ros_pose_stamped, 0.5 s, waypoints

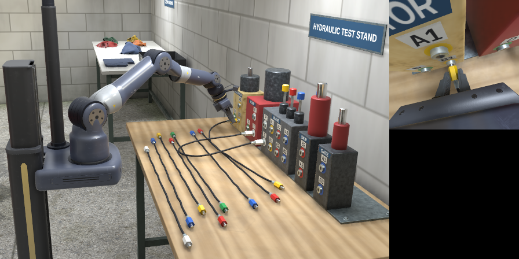R 727 331 68, 49 1 -87, 1 -100 0, 20. Base. Camera 47 -1688 694, 23 92 -30, 97 -23 2
pose: {position: {x: 0.7274, y: 0.3305, z: 0.0675}, orientation: {x: -0.967, y: -0.004, z: -0.254, w: 0.002}}
gripper: {position: 0.0202}
base: {forward: 0.0000, left: 0.0000, turn_left: 0.000}

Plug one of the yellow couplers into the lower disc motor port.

pose: {position: {x: 0.7458, y: 0.3305, z: 0.0704}, orientation: {x: -0.963, y: -0.003, z: -0.270, w: 0.003}}
gripper: {position: 0.0002}
base: {forward: -0.0005, left: -0.0001, turn_left: 0.001}
